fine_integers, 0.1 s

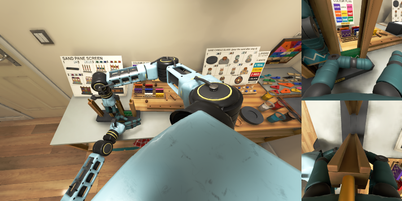R 471 -141 120, -3 2 -100, 68 -73 -4, 21, tips 19 -19 131, 19 18 131, -19 18 131, -19 -19 131. L 401 -167 80, 34 -89 -29, -93 -36 0, 54, tips 19 92 115, 19 22 85, -19 -74 128, -19 92 115. Base. Head -49 55. Camera 101 -55 660, 37 -43 -82, -75 -66 0
47089,-14088,12037,-28915,-11457,360,2086,1894,-1886,13066,1857,1821,13091,-1857,1830,13117,-1857,-1888,13075,40082,-16687,8033,17254,-11804,12794,5428,1857,9201,11535,1857,2153,8478,-1857,-7369,12771,-1857,9179,11503,0,0,0,-8469,9660

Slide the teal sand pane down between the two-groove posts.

47129,-14067,12170,-28915,-11459,363,2307,1896,-2017,13064,1857,1960,13092,-1857,1970,13108,-1857,-2019,13074,40078,-16701,8053,17248,-11810,12803,5451,1857,9234,11559,1857,2163,8482,-1857,-7304,12813,-1857,9185,11473,3,13,3,-8465,9655
